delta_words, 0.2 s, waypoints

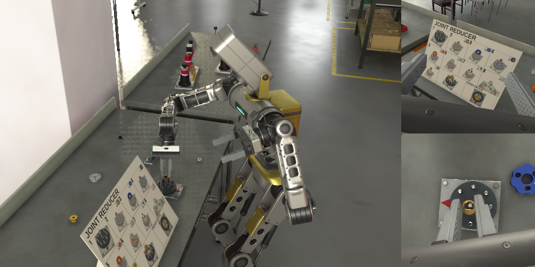R -124 1051 1471, 0 86 -50, -100 0 -1, 19. L 74 741 1171, -93 29 -21, -18 10 98, 110. Base. Camera 1951, 1 50 86, 100 -2 0

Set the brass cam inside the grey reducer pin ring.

R down 11 tipaway 0 close 6 L right 0 B500500500
